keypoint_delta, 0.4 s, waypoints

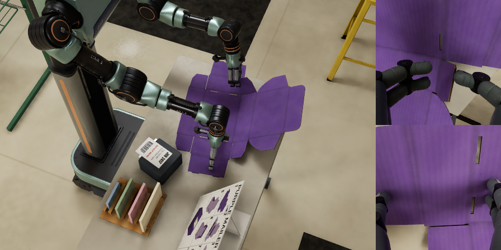R 48 1751 933, -4 100 2, 21 -1 98, 126, tips 0 -77 145, 12 73 147, -12 74 146. L 145 1701 1206, 15 92 -35, 24 31 92, 27, tips 0 28 130, 12 -15 131, -12 -17 131. Base. Camera 1767, -3 86 51, 100 3 0

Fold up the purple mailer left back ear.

R495521501493499511493499494t500518506i500501500m500478506 L448494527477508536475513516t500499500i500491500m500494500 B500500500
